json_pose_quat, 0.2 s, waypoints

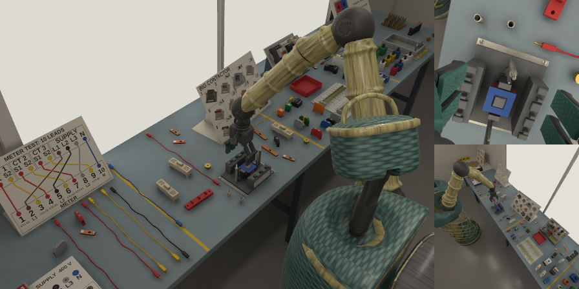R 637 -262 173, 1 0 -100, 100 3 1, 90. Base. Camera -120 662 1298, 51 -54 -67, -72 -69 0
{"arm": {"position": [0.637, -0.262, 0.173], "rotation": [0.003, 0.698, 0.716, 0.002], "gripper": 0.090}, "base": [0.000, 0.000, 0.000]}

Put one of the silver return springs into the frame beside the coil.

{"arm": {"position": [0.631, -0.205, 0.161], "rotation": [-0.002, 0.686, 0.728, 0.002]}}
